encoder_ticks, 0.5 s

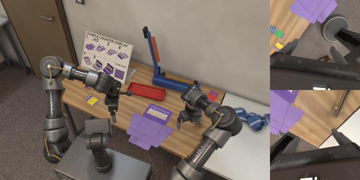R joints 123 26 -124 96 -69 27 114, 554 -242 130, 0 0 -100, 68 -73 0, 110. L joints 142 21 -112 122 -62 40 124, 401 139 240, 0 0 -100, -93 -37 0, 110. Torso joints 607. Base. Camera -277 -304 1244, 63 29 -72, 40 -92 -3
3444,2340,643,3141,1263,2357,3343,110,3668,2285,775,3439,1347,2504,3457,110,607,0,0,2048

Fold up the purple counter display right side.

3444,2343,643,3143,1263,2356,3343,110,3667,2283,775,3437,1348,2504,3459,110,607,-8,0,2124
